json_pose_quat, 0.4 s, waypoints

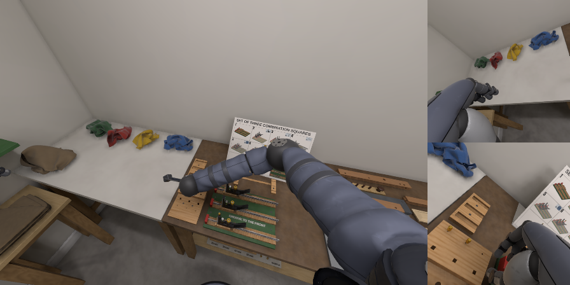R 537 -55 97, 5 -4 -100, 87 -49 6, 9, tips 16 30 124, 15 64 125, 6 44 74, -10 40 66, -21 39 59. L 372 371 479, 0 0 -100, -100 0 0, 96, tips 15 12 123, 21 -106 124, 4 -106 125, -13 -107 122, -28 -104 102. Base. Camera 131 -20 745, 71 -18 -68, -24 -97 0
{"right": {"position": [0.537, -0.055, 0.097], "rotation": [0.029, 0.864, 0.503, 0.014], "gripper": 0.009, "thumb": [0.016, 0.030, 0.124], "index": [0.015, 0.064, 0.125], "middle": [0.006, 0.044, 0.074], "ring": [-0.010, 0.040, 0.066], "little": [-0.021, 0.039, 0.059]}, "left": {"position": [0.372, 0.371, 0.479], "rotation": [0.000, 0.707, -0.707, 0.000], "gripper": 0.096, "thumb": [0.015, 0.012, 0.123], "index": [0.021, -0.106, 0.124], "middle": [0.004, -0.106, 0.125], "ring": [-0.013, -0.107, 0.122], "little": [-0.028, -0.104, 0.102]}, "base": [0.000, 0.000, 0.000]}

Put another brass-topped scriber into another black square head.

{"right": {"position": [0.593, -0.042, 0.065], "rotation": [0.029, 0.863, 0.503, 0.017], "thumb": [0.015, 0.029, 0.124], "middle": [0.006, 0.043, 0.074]}, "left": {"rotation": [0.001, 0.707, -0.707, 0.001]}}
